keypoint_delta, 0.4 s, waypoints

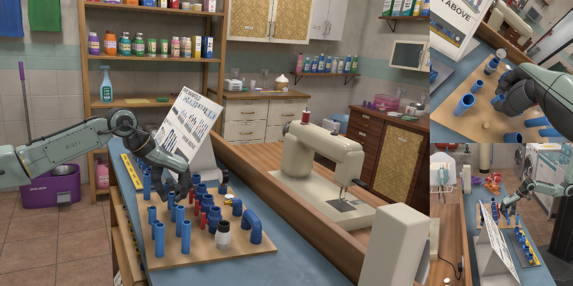R -97 449 846, 4 100 1, 96 -4 29, 14, tips 20 38 149, 31 71 150, 8 72 150, -13 48 79. Camera 500, 2 32 95, 100 -6 0

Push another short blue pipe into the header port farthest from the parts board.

R500492500513500504486501496t500513496i499494498m500495498r500500494
